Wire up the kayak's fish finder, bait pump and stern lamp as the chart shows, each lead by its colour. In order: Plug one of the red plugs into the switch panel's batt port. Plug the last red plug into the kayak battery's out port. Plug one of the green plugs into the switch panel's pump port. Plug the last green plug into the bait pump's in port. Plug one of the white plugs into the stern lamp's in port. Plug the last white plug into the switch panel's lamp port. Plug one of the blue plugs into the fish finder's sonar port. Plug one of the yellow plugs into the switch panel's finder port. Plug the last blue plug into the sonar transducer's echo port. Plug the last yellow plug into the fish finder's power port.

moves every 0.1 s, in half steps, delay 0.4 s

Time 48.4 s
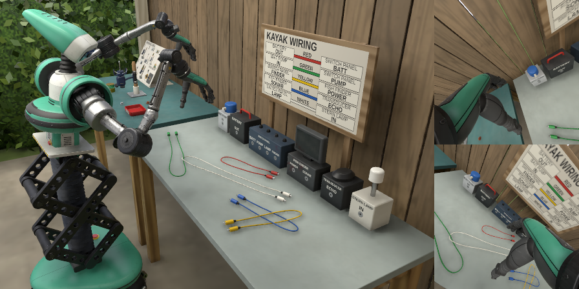C525 R476618612499600500580501559096t515488623i521606624m504606625r487607622l472604602e425637561 L456601730500600500420500440096t515512623i521394624m504394625r487393622l472396602e361587739

hold
B500498500
B501493499
B502485497
R504502496 L504500496 B503477496
B504470495
B505463494
B506456493
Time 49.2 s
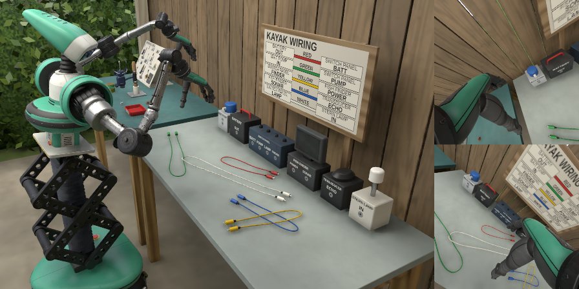C525 R476618612499600499580501559096t515488623i521606624m504606625r487607622l472604602e426637560 L457601730501600499420500440096t515512623i521394624m504394625r487393622l472396602e362587738

B507451492
B507446491
B507441490
B508437490
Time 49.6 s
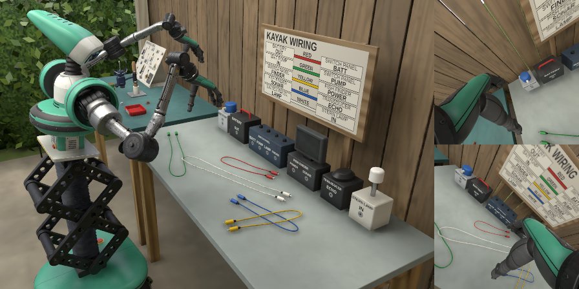C525 R485618599499600499581501558096t515488623i521606624m504606625r487607622l472604602e433637550 L468602717500600500419500442096t515512623i521394624m504394625r487393622l472396602e371587729

B509435489
B509434489
L500500500 B508433489
B508434489
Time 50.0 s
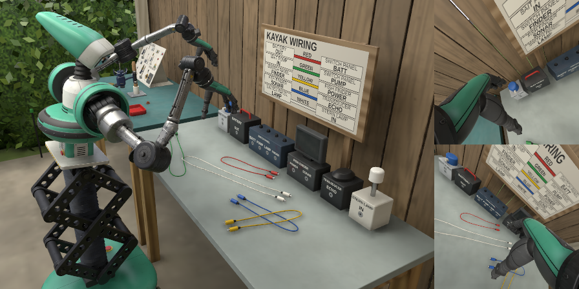C525 R500618579499600499583501556096t515488623i521606624m504606625r487607622l472604602e445637532 L485602697500600499417500444096t515512623i521394624m504394625r487393622l472396602e388587712

B508435489
B508437490
B508440491
B508445491
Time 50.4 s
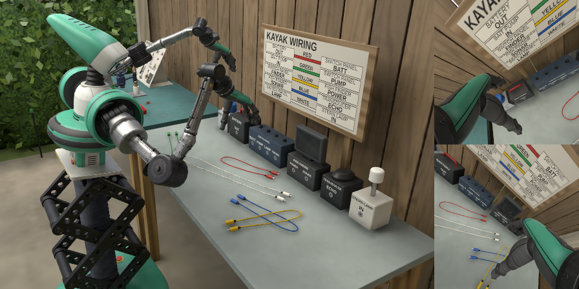C525 R515618557499600500584501554096t515488623i521606624m504606625r487607622l472604602e460637509 L503602676500600500416500446096t515512623i521394624m504394625r487393622l472396602e409587691

B507450491
B506455492
B505461494
B504468495
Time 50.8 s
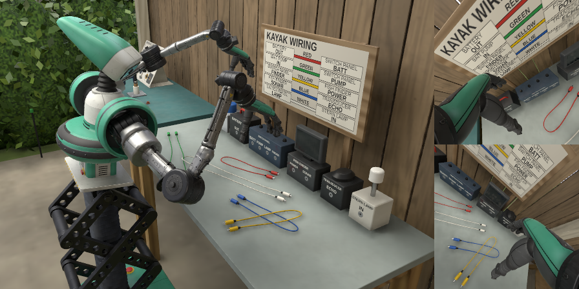C525 R531618529499600500586501551096t515488623i521606624m504606625r487607622l472604602e474637486 L524602649500600500414500449096t515512623i521394624m504394625r487393622l472396602e428587670

B503475496
B502483497
B501491499
hold
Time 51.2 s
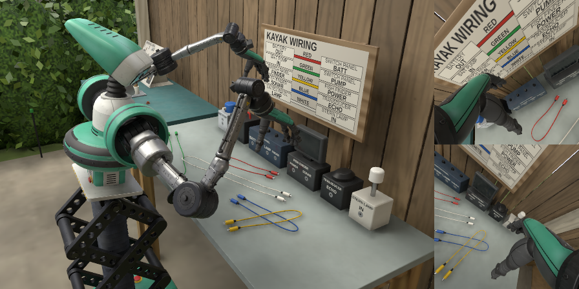C525 R541619512499600500587501549096t515488623i521606624m504606625r487607622l472604602e483637470 L536602632500600500413500451096t515512623i521394624m504394625r487393622l472396602e441587654

hold
hold
hold
hold
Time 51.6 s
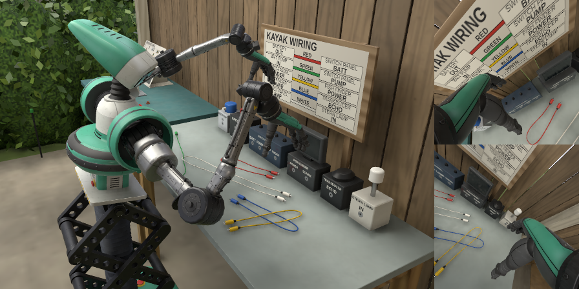C525 R545619506499600500587501549096t515488623i521606624m504606625r487607622l472604602e487637463 L540602626500600500413500451096t515512623i521394624m504394625r487393622l472396602e447587648

hold
hold
hold
Lm500502500
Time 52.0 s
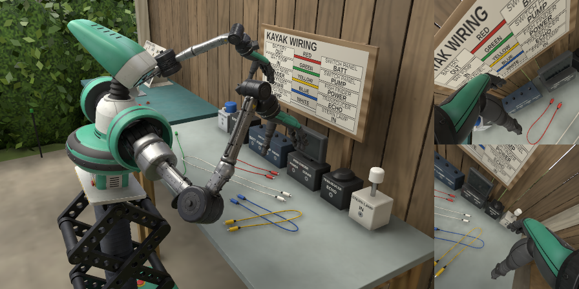C525 R544618507499600500587501549096t515488623i521606624m504606625r487607622l472604602e487637463 L540602626500600500413500451096t515512623i521394624m504394625r487393622l472396602e447587648

Li498500500m500519499r500511501l500502501
Li496500500m500544485r500542494l502524507
Li495500500m502554462r502563467l506554496
Lm502540457r503550448l507560468
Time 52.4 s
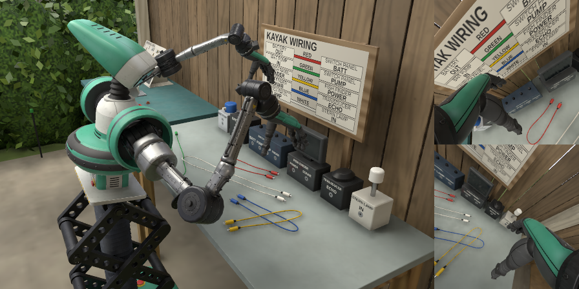C525 R544618507499600500587501549096t515488623i521606624m504606625r487607622l472604602e487637463 L540602626500600500413500451096t515512623i521394624m504394625r487393622l472396602e447587648

Li498500500m502516470l505537455
Ll501510466
Lm500501494l500500486
Li500501500m500500496r500499495l500499494
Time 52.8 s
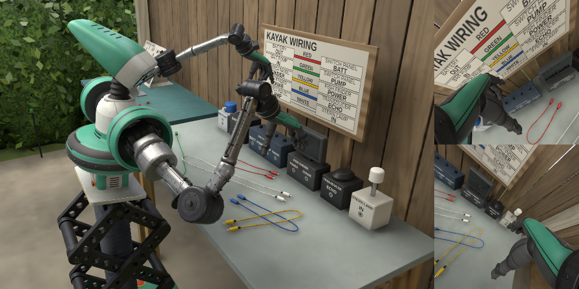C525 R544618507499600500587501549096t515488623i521606624m504606625r487607622l472604602e487637463 L540602626500600500413500451076t515512623i517395624m505448598r489451601l476439605e447587648

L500504498t500494501i500506501m500500497
L500514496498498498500t500489501i500511501
L500540490494492496500t500488501i500514498
L501572484490488494500t500489499i500514492
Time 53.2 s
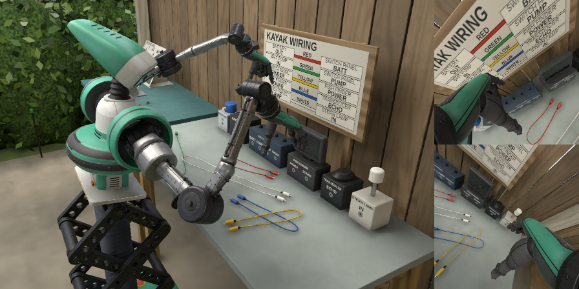C525 R544618507499600500587501549096t515488623i521606624m504606625r487607622l472604602e487637463 L540602626500600500413500451072t515512623i515395624m506456577r490461570l478462562e447587648

L501600478488484493500t500489493i500514484
L501616474486480491500t500487485i500511486
L503624472486480491500t500490484i501510491
L503630470486480491500t501492489i502510497
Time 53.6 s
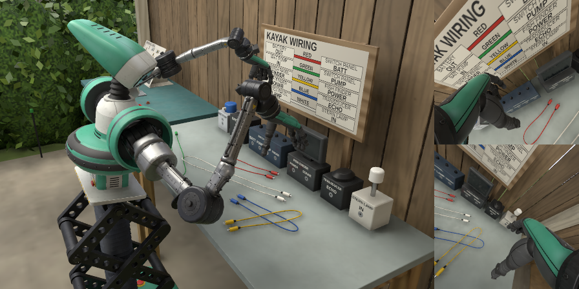C525 R544618507499600500587501549096t515488623i521606624m504606625r487607622l472604602e487637463 L540607625502600497414500448052t515500624i515410624m506456575r490460566l479461560e447589649

L501634470485480489500t501489495i501505499
L501640470485480489500t501490498i500505500
L501644470487480487500t500496500
L501648470487480487500i500503500
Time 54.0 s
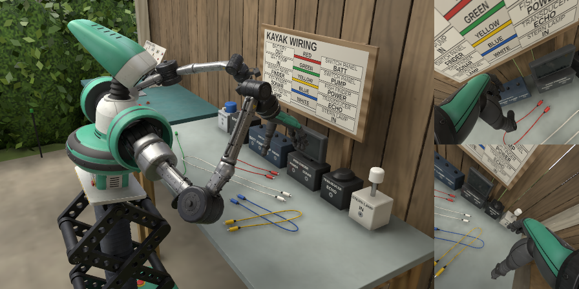C525 R544618507499600500587501549096t515488623i521606624m504606625r487607622l472604602e487637463 L541627620509599490421500439031t516486611i516424608m506456575r490460566l479461560e446599655

L501644470489480487500t500501500i500502500
L501636472489480489500t501497500e507578480
L501606478492486490500t500499499i500502499
L501566488494492494500t500494498i501507498m500500497r500499498l500500498
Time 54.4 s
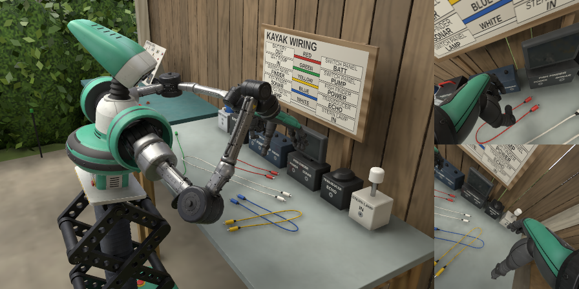C525 R544618507499600500587501549096t515488623i521606624m504606625r487607622l472604602e487637463 L542656614519597482431500428016t517475606i517432608m506456575r490460566l479461560e447613657

L502526494498496496500t500499500i500501500m500500499r500499500l501500500
L498510498t501495499i501504499m500500499r500500499l500500499
Lt500501501i499496501m500500502r500500501l500500501
hold
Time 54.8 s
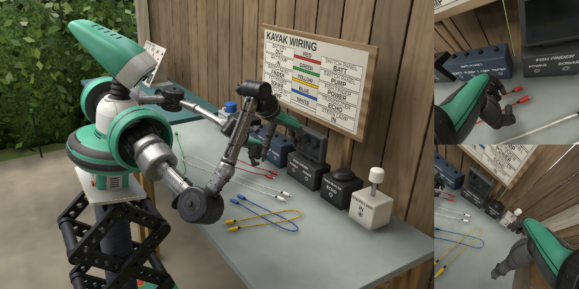C525 R544618507499600500587501549096t515488623i521606624m504606625r487607622l472604602e487637463 L543684608529593478441500420014t517475606i517434607m506456574r490460566l479461560e449628653

Lt500502501i499497501r500500501
hold
hold
L500498502
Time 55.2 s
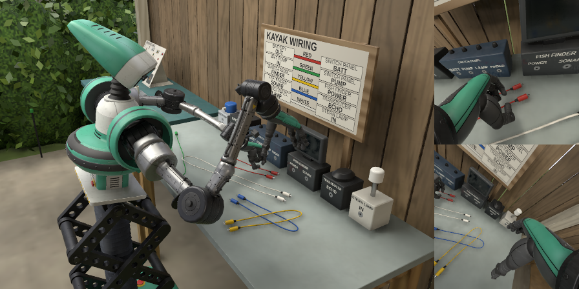C525 R544618507499600500587501549096t515488623i521606624m504606625r487607622l472604602e487637463 L543687607530593478442500419009t517471605i518437607m506456573r490460565l479461559e449630652

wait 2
L502500498
L506504496
L511510489
L525520479
L535528470500502500500
L529528475
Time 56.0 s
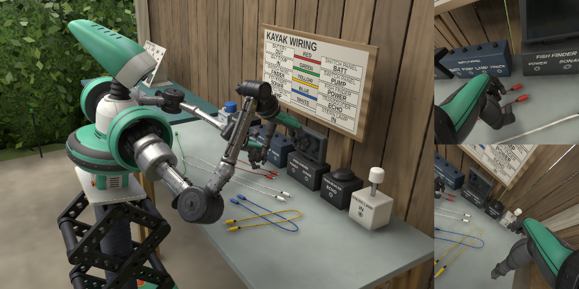C525 R544618507499600500587501549096t515488623i521606624m504606625r487607622l472604602e487637463 L543686608530593478442500419013t517473606i517434608m506456574r490460566l479461560e449629652

L519522483
L510520494
L504522500
L500520504
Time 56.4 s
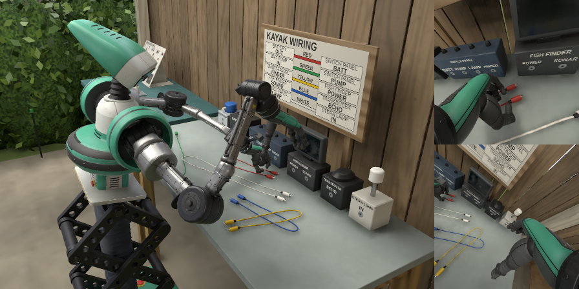C525 R544618507499600500587501549096t515488623i521606624m504606625r487607622l472604602e487637463 L548690604530593478441500419013t517473606i517434608m506456574r490460566l479461560e452631646

L500516502
L500512502
L500508500
hold
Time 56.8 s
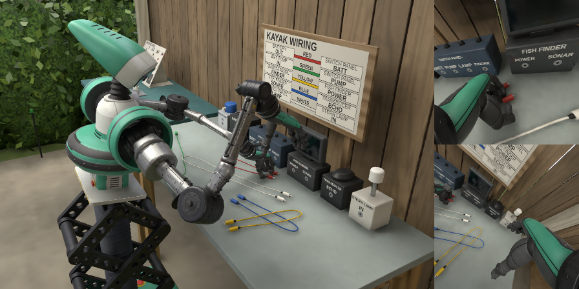C525 R544618507499600500587501549096t515488623i521606624m504606625r487607622l472604602e487637463 L550694602530593478441500419013t517473606i517434608m506456574r490460566l479461560e454634642

hold
L502500504t500495500i500505500
L504500506
L504500506i501505500
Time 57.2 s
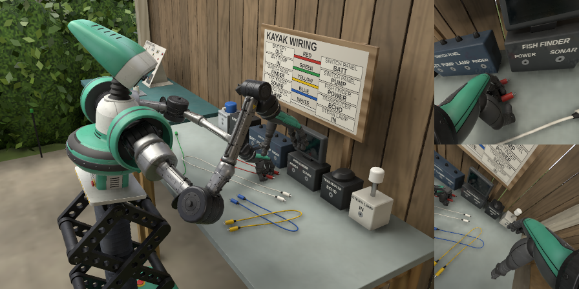C525 R544618507499600500587501549096t515488623i521606624m504606625r487607622l472604602e487637463 L551698602530593478441500419013t517473606i517434608m506456574r490460566l479461560e453635642

Li501505500
Lt500499500i501505500
Lt500498500i500505500
L500500500t500498498i500503498r500500499
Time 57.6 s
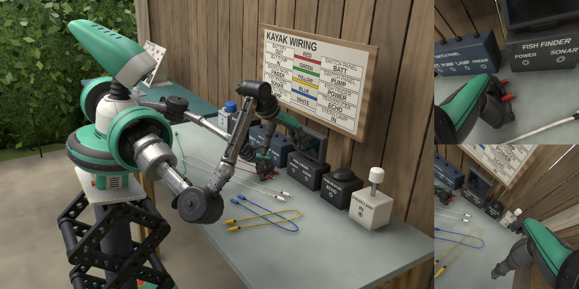C525 R544618507499600500587501549096t515488623i521606624m504606625r487607622l472604602e487637463 L551698603530593478441500419008t518469606i518437608m506456574r490460566l479461560e453635642

Lt501489494i502511493m500500497r500500497l500500498
Lt502481488i504517487l501500497
Lt502484492i503515491m500500497r500500497
Lt501488495i502512494m500500497r500500497l501499497
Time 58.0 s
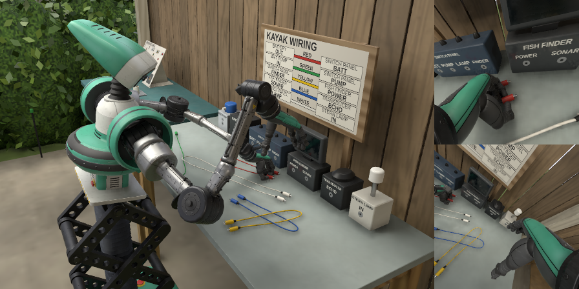C525 R544618507499600500587501549096t515488623i521606624m504606625r487607622l472604602e487637463 L551698603530593478441500419004t518468606i519442608m506456574r490460566l479461560e453635642

L500494500t501491497i501510496m500500497r500500497
L500486500m500500497r500500497l500500498
L500468500t503491495i499510495m500500497r500500497l500500498
L498454502
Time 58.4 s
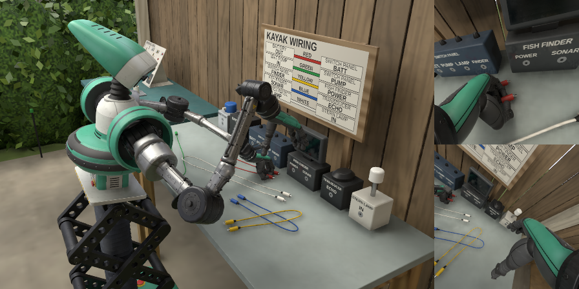C525 R544618507499600500587501549096t515488623i521606624m504606625r487607622l472604602e487637463 L551698603530593478441500419001t518466605i519443606m506456571r490460563l479461557e453635642

L494448510500496500500t502490495m500500497r500499497l500499498
L489454521498488502500
L474460545496472502500
L459470572494456504500t502489494i501511493m500499498r499499499l500499499
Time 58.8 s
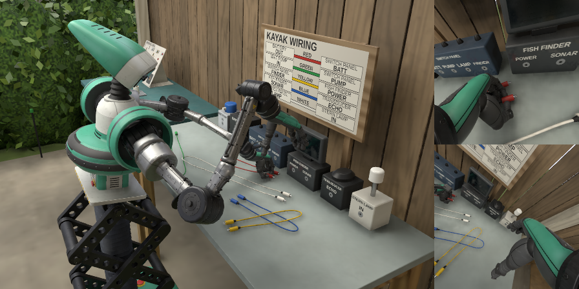C525 R544618507499600500587501549096t515488623i521606624m504606625r487607622l472604602e487637463 L551695603530593478441500419001t517466606i518443608m506456567r490460559l479460554e454633642

L447476595492444506500t502487493i501513492
L441480605490438506500t502484491i501515490r499499499l500499499
L437488609488434505500t503482490i501517489r500499499
L437498609488434503500t503480488i503518488
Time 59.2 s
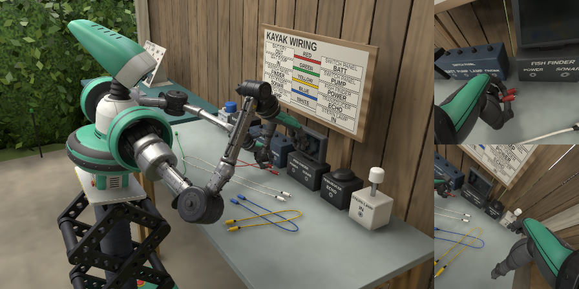C525 R544618507499600500587501549096t515488623i521606624m504606625r487607622l472604602e487637463 L549685608532593480449498414001t518466606i520443608m506456565r491459557l479459552e452629647

L437510609488434503500t503478486i504520486r500499500e462518540
L439516607488436503500
L443522599490440500500i504520486
L452524584492448500500
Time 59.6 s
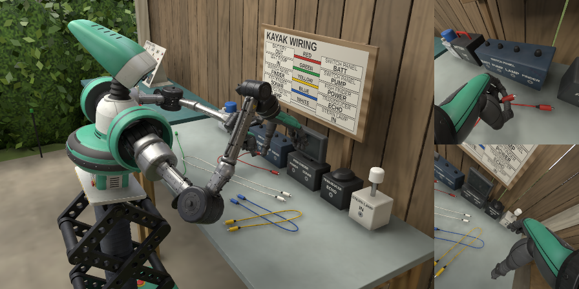C525 R544618507499600500587501549096t515488623i521606624m504606625r487607622l472604602e487637463 L539681625535592486482492402001t518466606i519443607m506455563r490458556l478458551e447628656

L467518558494464500500t503480488i504519487
L481508531498480500500t503485491i503515490m500499499r500499499l500500499
L493502512500492500500t502489494i502511494m500499498r500499498l500499499
Lt501491495i502509495r500499499l500500499
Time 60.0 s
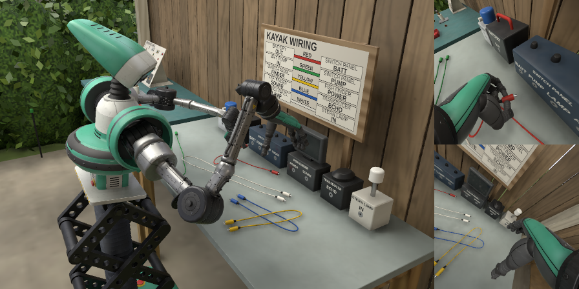C525 R544618507499600500587501549096t515488623i521606624m504606625r487607622l472604602e487637463 L525684649540592496531483407001t518465606i519443607m506455563r490457556l478458551e438631664

Lm501500500
L500500500i502510495m500500501r500500501l501500501
hold
L502500502
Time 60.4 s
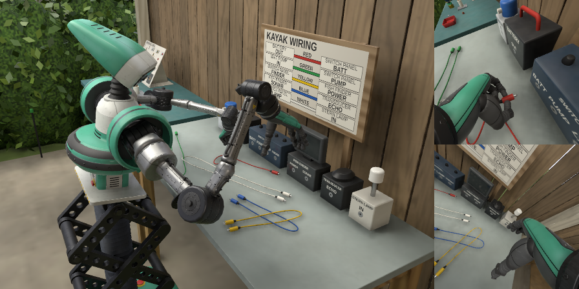C525 R544618507499600500587501549096t515488623i521606624m504606625r487607622l472604602e487637463 L520686658540592501547480414002t518465606i519443607m506454562r490456555l478458550e435632667

L508504506500498500500
L523508515
L537514522500496500500
L543512526
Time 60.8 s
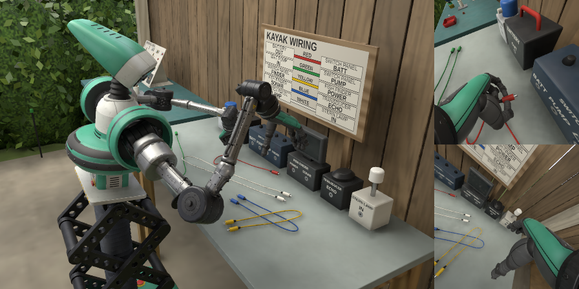C525 R544618507499600500587501549096t515488623i521606624m504606625r487607622l472604602e487637463 L520686658540592501547480414002t518466606i520442608m507454562r490456555l478458550e435632667

L537508522500498500500t502488494i501513493r500501500l500501500
L529502519t502486492i501515491
L523500513500500500500t503484491i503516490
L519498511t502488494i503512493r499499499l500500499
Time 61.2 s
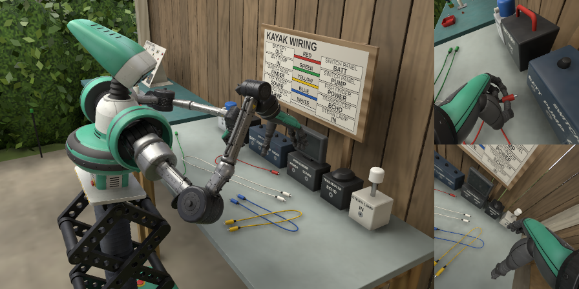C525 R544618507499600500587501549096t515488623i521606624m504606625r487607622l472604602e487637463 L524688661540592501549480415002t518466606i520442608m506454562r490456556l478457551e438633664

L516498507t501491496i502510495
L516500507500498500500
L516500507500494500500t501489495i502511494l501500500
L518500507500492500500r500501500l501500501
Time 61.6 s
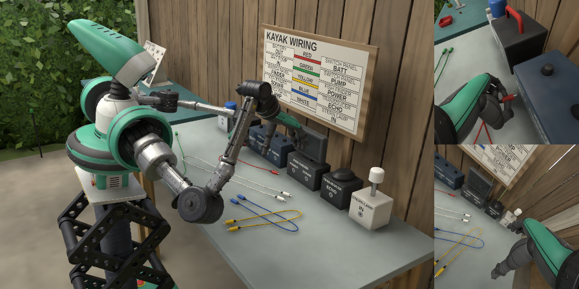C525 R544618507499600500587501549096t515488623i521606624m504606625r487607622l472604602e487637463 L531689665539592501550480415002t518466606i519443608m506454562r490457556l478458551e443632660

L520500507500492500500t503487493i502513492
L520500507500494500500t504485491i503515490
L518500507t504483490i504517489
L516500507t504481489i504519487
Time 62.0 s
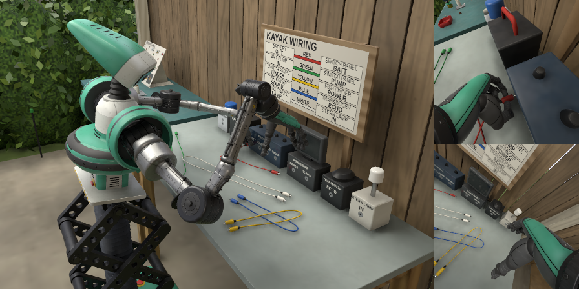C525 R544618507499600500587501549096t515488623i521606624m504606625r487607622l472604602e487637463 L534690666539592502551480416002t517466606i519443608m506454562r489456555l478458550e445632657

Lt504480488i504521486
Lt505480488
hold
hold
